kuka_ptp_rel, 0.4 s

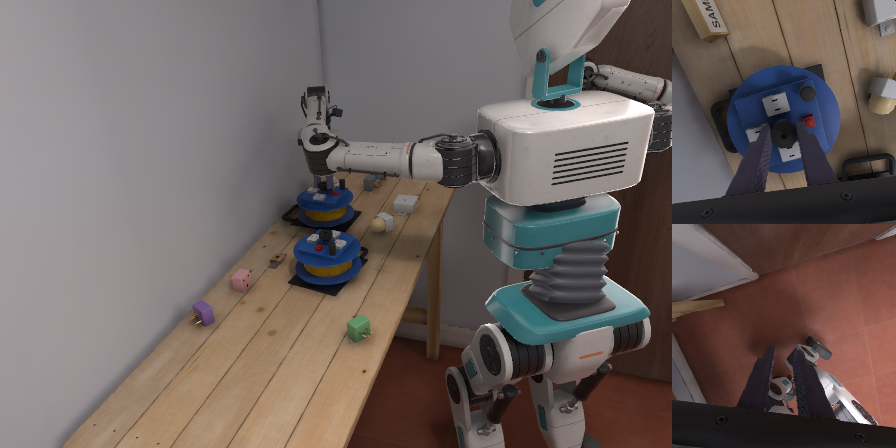R joints 80 64 -61 131 -80 108 127, 329 -259 160, 0 0 -100, -87 -50 0, 25. L joints 84 54 -72 70 82 -101 149, 537 426 123, 0 0 -100, -71 -70 0, 32. Torso joints 317. Base. Camera -960 732 794, 86 -19 -47, -25 -97 -7

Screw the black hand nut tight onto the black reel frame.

R: PTP_REL {A1 -0.04, A2 -0.01, A3 -0.03, A4 0.00, A5 -0.05, A6 -0.03, A7 -0.01}
L: PTP_REL {A1 0.53, A2 0.10, A3 -0.99, A4 0.02, A5 0.41, A6 0.45, A7 -21.78}
L: GRIP(0.3)
